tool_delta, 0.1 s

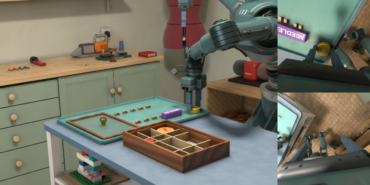R 207 173 2057, 0 100 0, 7 0 100, 110. L 204 462 1639, 0 100 0, 68 0 73, 45. Base. Camera 495, -1 24 97, 100 3 0

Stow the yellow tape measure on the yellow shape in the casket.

L500500483500500500496 B500500500
